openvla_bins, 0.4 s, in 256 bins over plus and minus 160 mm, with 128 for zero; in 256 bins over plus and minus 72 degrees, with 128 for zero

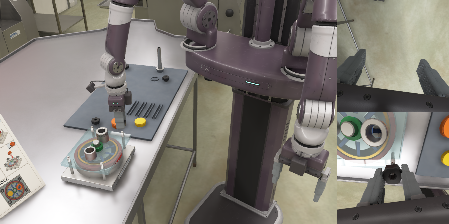R -165 34 1162, 3 83 56, -1 -56 83, 32. L 321 186 839, 3 82 57, 79 32 -52, 94. Base. Camera 1630, -3 -83 -56

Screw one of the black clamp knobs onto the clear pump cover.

128 140 136 128 128 128 61 128 128 128 128 128 128 255 128 128 128
